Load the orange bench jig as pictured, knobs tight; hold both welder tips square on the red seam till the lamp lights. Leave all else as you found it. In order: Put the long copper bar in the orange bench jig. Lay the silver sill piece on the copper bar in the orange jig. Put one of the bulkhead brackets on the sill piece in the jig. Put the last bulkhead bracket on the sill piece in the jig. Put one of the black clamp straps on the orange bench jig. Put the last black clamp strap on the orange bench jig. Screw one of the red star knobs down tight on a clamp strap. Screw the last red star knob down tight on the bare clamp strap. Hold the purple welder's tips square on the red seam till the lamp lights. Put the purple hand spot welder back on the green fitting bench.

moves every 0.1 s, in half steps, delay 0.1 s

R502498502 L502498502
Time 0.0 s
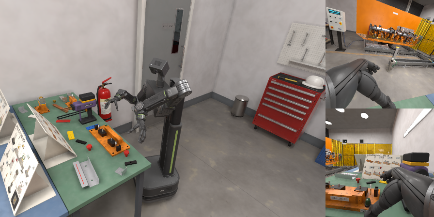C529 R413715621511564424419461456081t513490603i518589604m503589605r489590602l476588586e459741716 L474685494446561442426498567080t513510603i518411604m503411605r489410602l476412586e542619538

R502496502 L502496502
R502490502e500490500 L502490502e500490500
R502480500e500480500 L502480502e498480498
R502468500e502466500 L502468502e498466498
R502456500e502456500 L502456502e498456498
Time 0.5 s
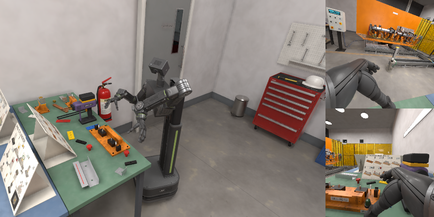C529 R413712621511564424419461456081t513490603i518589604m503589605r489590602l476588586e458738716 L474683494446561442426498567080t513510603i518411604m503411605r489410602l476412586e542616538

R502446502e498448500 L502446500e500448500
R502436502e494444498 L502436500e504446504
R502434502e492444498 L502434502e506444506
R502438502e494446498 L502438502e504446504
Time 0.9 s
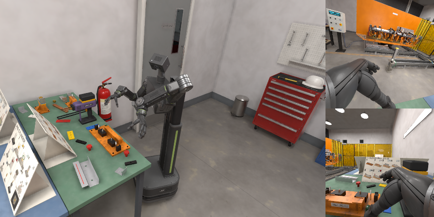C529 R413703621511564424419461456081t513490603i518589604m503589605r489590602l476588586e458729716 L474673494446561442426498567080t513510603i518411604m503411605r489410602l476412586e543607538

R502444502e498448498 L502444502e500448502
R502448502e500448500 L502446502e500448500
R500446502e500448500 L502446502e500448500
R502448502e500448500 L502448502e498448498
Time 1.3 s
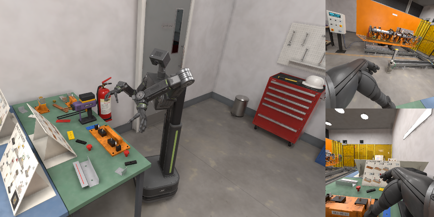C529 R413693621511564424419461456081t513490603i518589604m503589605r489590602l476588586e457720716 L474664494446561442426498567080t513510603i518411604m503411605r489410602l476412586e543598539

R502448502e500448500 L502446502e498448500
R502450500e502450500 L502448502e498448498
R502446500e500448500 L502446502e500448500
R502448502e500448500 L502448502e498448498
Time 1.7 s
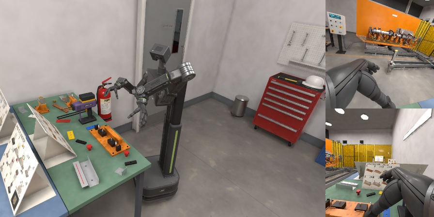C529 R413683621511564424419461456081t513490603i518589604m503589605r489590602l476588586e457711716 L474653494446561442426498567080t513510603i518411604m503411605r489410602l476412586e543589539

R502446502e500448500 L502446500e500448500
R502450502e502448500 L502448502e498448498
R502448502e500448500 L502448502e498448498
R502448502e500448500 L502448502e498448500
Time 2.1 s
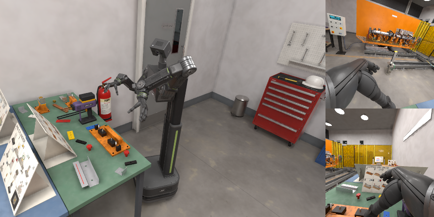C529 R413675621511564424419461456081t513490603i518589604m503589605r489590602l476588586e457702716 L474646494446561442426498567080t513510603i518411604m503411605r489410602l476412586e543580539

R502448502e500448500 L502448502e500448500
R502446502e498448500 L502446502e500448500
R502448502e500448500 L502448502e500448498
R502446502e500448500 L502446502e500448500
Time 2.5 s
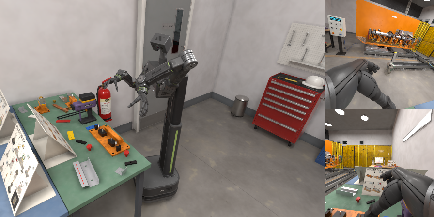C529 R413666621511564424419461456081t513490603i518589604m503589605r489590602l476588586e457693716 L474637494446561442426498567080t513510603i518411604m503411605r489410602l476412586e543571539

R502448500e500448500 L502448502e500448500
R502448500e500450498 L502448502e500448500
R502452502e502450500 L502450502e498450498
R502458502e508452502 L502456502e494452494
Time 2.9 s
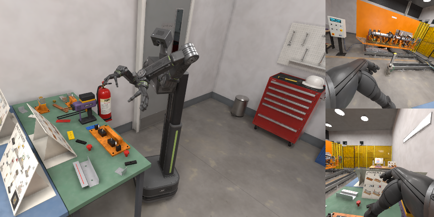C529 R413656621511564424419461456081t513490603i518589604m503589605r489590602l476588586e457684716 L474627494446561442426498567080t513510603i518411604m503411605r489410602l476412586e543562539

R502466502e510458502 L504466502e492458492
R502478502e506472502 L504478502e494472494
hold
hold
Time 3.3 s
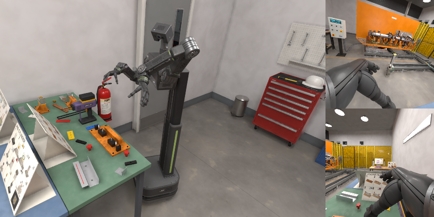C529 R413652621511564424419461456081t513490603i518589604m503589605r489590602l476588586e459678717 L474622494446561442426498567080t513510603i518411604m503411605r489410602l476412586e542556538

hold
B500499501
B499495507
L502498502 B499489516
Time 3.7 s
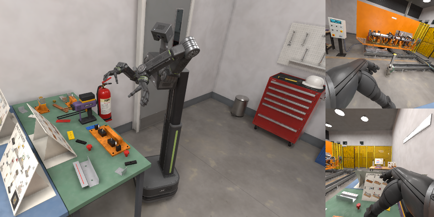C529 R413652620511564424419461455081t513490603i518589604m503589605r489590602l476588586e458678717 L475623494447561442425498566080t513510603i518411604m503411605r489410602l476412586e543556539

B498481526
B497474535
B497468544
B497463552
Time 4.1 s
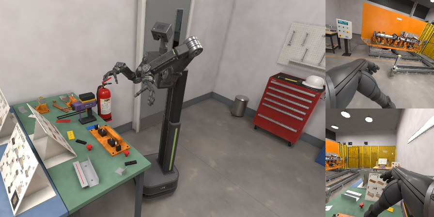C529 R413652620519564425424461448081t513490603i518589604m503589605r489590602l476588586e448678721 L487622500452561437419498559080t513510603i518411604m503411605r489410602l476412586e550556551

B497457559
B497452566
B497448572
B496445577
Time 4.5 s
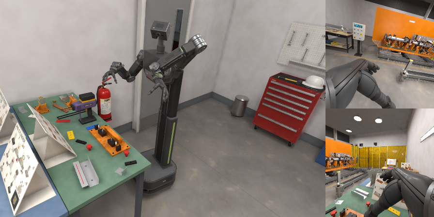C529 R413652618532564430435461434081t513490603i518589604m503589605r489590602l476588586e428678724 L508623515465561429410498543080t513510603i518411604m503411605r489410602l476412586e560556576

B496442580
B497440583
B497438584
B497438584
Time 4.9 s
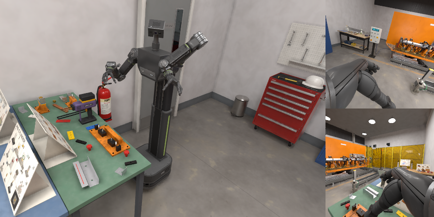C529 R413652617550564441455461420081t513490603i518589604m503589605r489590602l476588586e403678723 L532622543485561422401498517080t513510603i518411604m503411605r489410602l476412586e565556611

B496440583
B497442582
B497443578
B497446574
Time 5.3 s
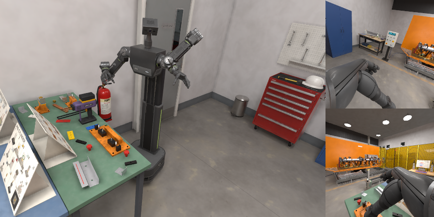C529 R412652616561564453473461412081t513490603i518589604m503589605r489590602l476588586e378678716 L544622567502561421400498496080t513510603i518411604m503411605r489410602l476412586e563556646

B496450569
B497455563
B497460555
B497466547
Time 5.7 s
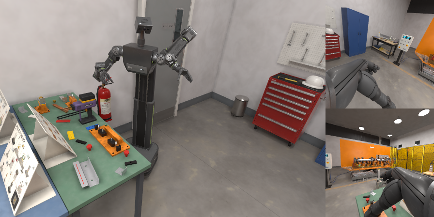C529 R412652614569564466491461408081t513490603i518589604m503589605r489590602l476588586e360678706 L551622594518561423403498476080t513510603i518411604m503411605r489410602l476412586e555556672

B497472538
B498479530
B498486520
B499492511
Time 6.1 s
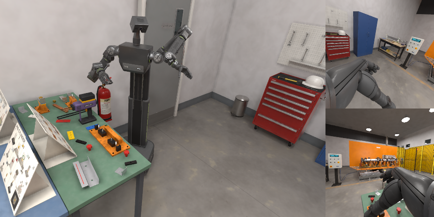C529 R412652614572564472498461408081t513490603i518589604m503589605r489590602l476588586e353678701 L553622604523561425405498469080t513510603i518411604m503411605r489410602l476412586e549556684

hold
hold
hold
hold
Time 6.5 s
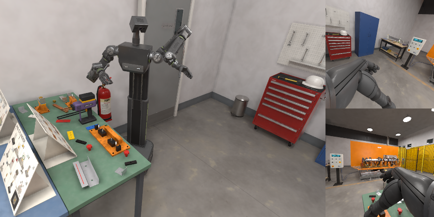C529 R413652613572564472499461408081t513490603i518589604m503589605r489590602l476588586e352678700 L554623604524561425405498468080t513510603i518411604m503411605r489410602l476412586e549556685

hold
hold
hold
hold
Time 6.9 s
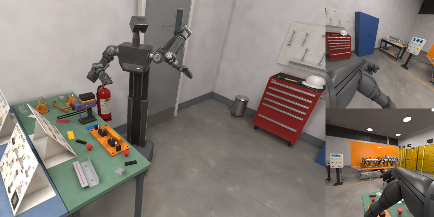C529 R413652614572564472499461408081t513490603i518589604m503589605r489590602l476588586e352678700 L553622604524561425405498468080t513510603i518411604m503411605r489410602l476412586e549556685

hold
R476506503500504504500t500501500r500498500l500499501
R448516505500510508500t500507502i500497501m500498500r500495500l500497502
R410526508500516512500t500502501i500498501r500498500l500499501
R388534510500520516500t500506501i500495501m500495500r500495500l500497502
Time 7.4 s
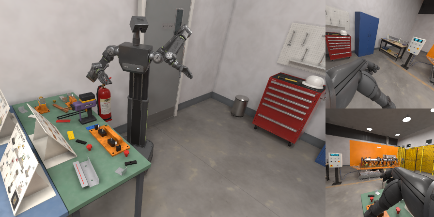C529 R406654614568566469496461408081t513494604i518587605m503588605r490586602l476586587e349676705 L554622604524561425405498468080t513510603i518411604m503411605r489410602l476412586e549556685

R374538511500524518500i500495500m500495500r500496500l500496502
R370540509500524520500t500503500i500496500m500495500r500495500
R368542509500524520500i500500499m500495500r500495500l500497502e480470574
R368542507500524522500t500503500i500500498m500495500r500495500
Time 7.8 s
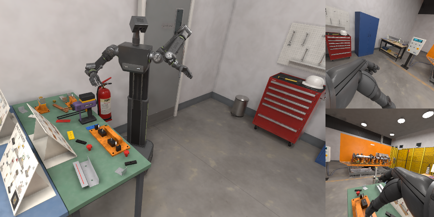C529 R386660615558572461489460409072t513496605i517579607m503583605r490582602l476582589e342670719 L553622605524561425405498468080t513510603i518411604m503411605r489410602l476412586e549556685

R368542509500526520500t500507499i500497498m500495500r500495500l500497501
R370544511500526520500t500508499i500499499m500495500r500495500l500495502
R372548517504524518500t500503500i500509499m500495500r500495500l500495502
R373554523506524518500t500505500m500495500r500495500l500496501
